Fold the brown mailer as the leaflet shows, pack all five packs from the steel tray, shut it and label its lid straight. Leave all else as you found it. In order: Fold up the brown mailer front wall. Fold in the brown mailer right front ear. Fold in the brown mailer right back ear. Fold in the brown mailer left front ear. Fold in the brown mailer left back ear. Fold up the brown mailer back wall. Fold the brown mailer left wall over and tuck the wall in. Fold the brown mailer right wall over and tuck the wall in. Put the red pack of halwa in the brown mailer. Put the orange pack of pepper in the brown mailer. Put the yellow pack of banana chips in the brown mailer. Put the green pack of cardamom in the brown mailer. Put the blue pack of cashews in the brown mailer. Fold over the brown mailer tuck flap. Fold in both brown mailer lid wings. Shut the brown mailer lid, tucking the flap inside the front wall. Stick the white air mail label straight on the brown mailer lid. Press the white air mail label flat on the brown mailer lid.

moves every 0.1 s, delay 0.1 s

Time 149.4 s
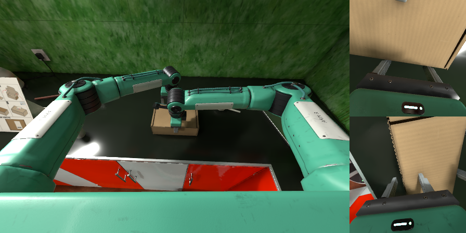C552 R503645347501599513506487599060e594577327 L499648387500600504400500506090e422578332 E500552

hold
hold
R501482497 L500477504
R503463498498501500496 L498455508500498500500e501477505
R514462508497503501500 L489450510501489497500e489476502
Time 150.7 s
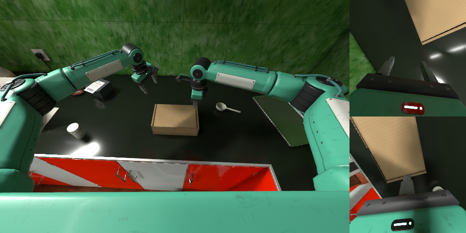C552 R532630370499600493521507598000e610569322 L466620399524595520451530418074e385572319 E500552

R507500505 L452491506497459481492
L453492504497462482500e469504474
R499498498 L458493503497467482500
L457494503495465479500
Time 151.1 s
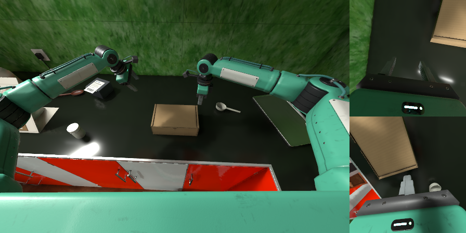C552 R535631373499600492523508597000e611569321 L446617402534588533513530406066e370574306 E500552

L453495503494462476492
L455495502494465477500
L459496501495469479500
L456497500494468476500e482502474
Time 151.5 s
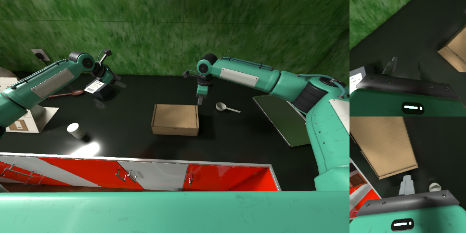C552 R535631373499600492523508597000e611569321 L426615404542578546567507426058e359577293 E500552

L451497500493466472492e482501472
L453498499493468473500
L459499498494472475500
L457500498494473473500
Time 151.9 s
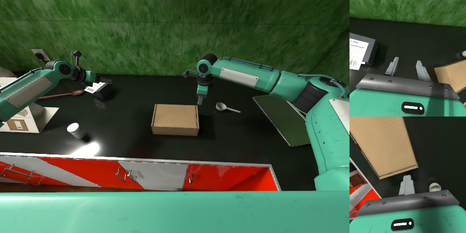C552 R535631373499600492523508597000e611569322 L406615404545567559589468468050e351577281 E500552

L453501497493472470492
L452502496493472469500
L454502495494475470492
L456503494495477471500e495504485
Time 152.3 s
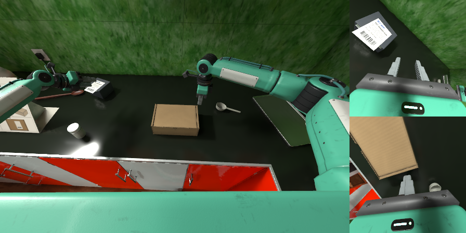C552 R535631373499600492523508597000e611569322 L387616404546555570574433505042e348578272 E500552

L458505495496479472500e497505486
L458511497497480473500e500511491
L459520500497482475500
L473530506498489484500
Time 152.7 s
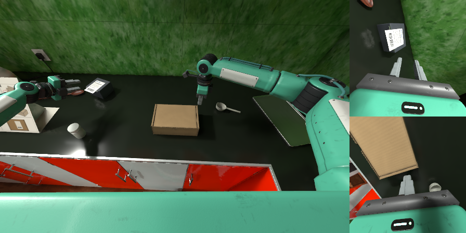C552 R535631373499600492523508597000e611569322 L364621403541540582527409531034e346583265 E500552

L487534509
L497522507500499499500
L501505502
hold
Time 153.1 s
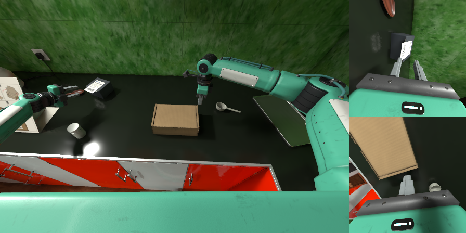C552 R535631373499600492523508597000e611569321 L359632406540537584515407534034e350590268 E500552

hold
hold
hold
L502499500
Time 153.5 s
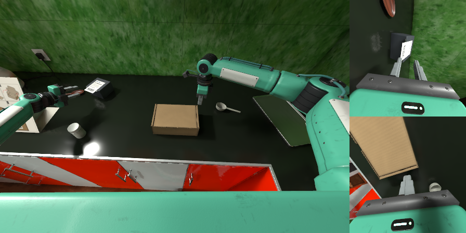C552 R535631373499600492523508597000e611569322 L359632406539537584515407534034e350590269 E500552

R502499499 L503498499
L503497499
hold
hold
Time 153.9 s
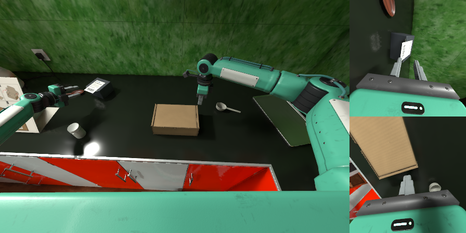C552 R536631373499600492523508597000e611569322 L359632406539537584515407534034e350590269 E500552

hold
L503510504
L506520510
L508522513
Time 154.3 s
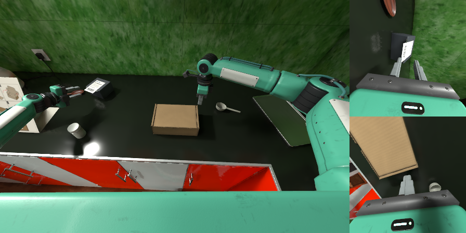C552 R536631373499600492523508597000e611569322 L360637409539537584515407534034e353594272 E500552

L508517514
L508509513500499501500
L507502513
L507500513
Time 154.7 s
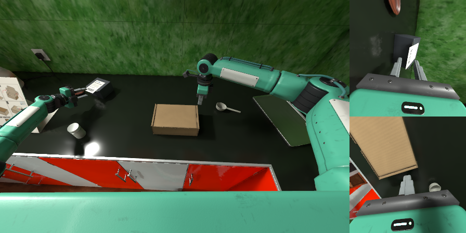C552 R536631373499600492523508597000e611569321 L363642415539538584515407534034e358598278 E500552

L507500512500500500483
L504499507
R501500499
L501498498
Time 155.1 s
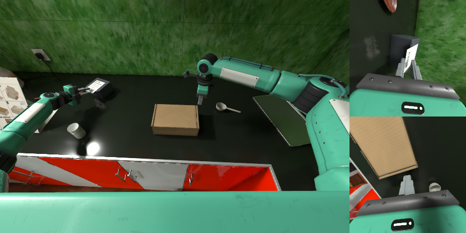C552 R535631373499600492523508597000e611569321 L365643419539538584515407534017e361599282 E500552

L501499498500500500483
hold
hold
hold
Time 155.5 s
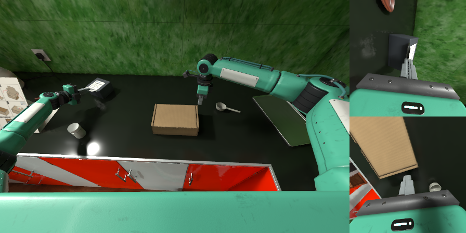C552 R535631373499600492523508597000e610569322 L365641419539536585515407533000e360599283 E500552

L501504498499500501500
hold
L501503498
L501497498e497492503
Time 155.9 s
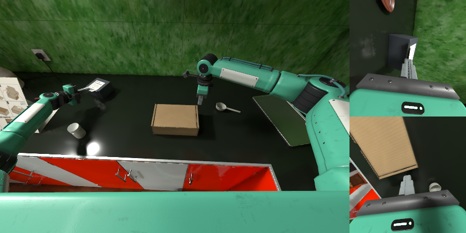C552 R535631373499600492523508597000e611569322 L365641419539536585514407533000e361599282 E500552

L501488498
L500474497
L500465496
L501463495
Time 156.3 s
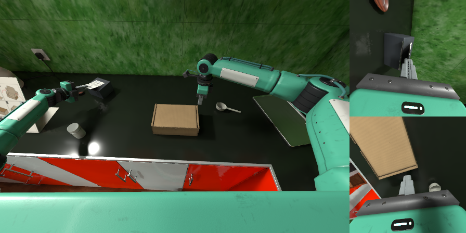C552 R536631373499600492523508597000e611569321 L365632418539537584515407534000e356592280 E500552

L505464495499501501500
L523472489496502502500
L542480482494503503500e485467490
L554487476492503504500e487465492
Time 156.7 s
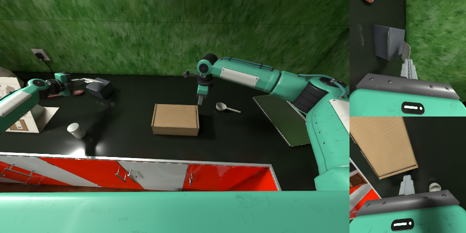C552 R536631373499600492523508597000e611569321 L375620414539543581519410538000e350580276 E500552

L559490473491504505500
R501499499 L561493473491504505500
L562494474491504505500
L562494475491503504500
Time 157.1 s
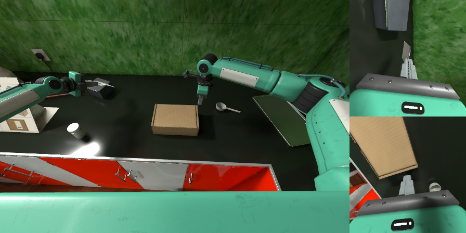C552 R535631373499600492523508597000e611569322 L400617402540556573528417548000e347569275 E500552

L562494475493502503500
L561495475495500503500
L561495474497498502500
L560496475499497501500e510509518
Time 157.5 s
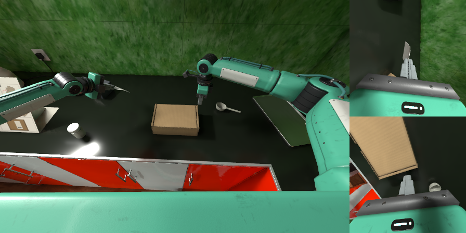C552 R535631373499600492523508597000e611569322 L427615390537564568532423555000e349570280 E500552

L557498476501495500500e513512521
L557499476503494499500e517518524
L556499477504493499500e521525526
L556500477506491498500e527530529
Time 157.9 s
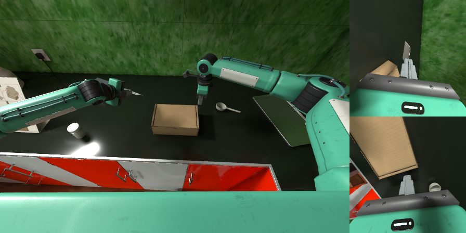C552 R535631373499600492523508597000e611569322 L452615380531561573527421555000e356577289 E500552

L555500477507490498500e535534532
L555501477508489497500e544549529
L556501477510488497500e557570520
L555502477510488497500e569582508
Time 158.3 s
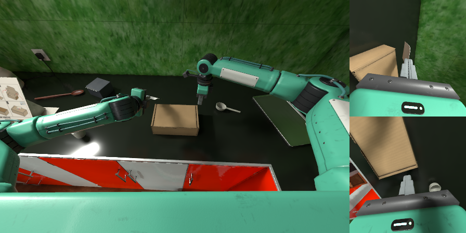C552 R535631373499600492523508597000e610569321 L476616369520551584515414549000e375599300 E500552

L554502477509488497500e579584495
L552504477509489498500e583578482
L551506477508490499500e582566473
L545509480505494499500e565541478
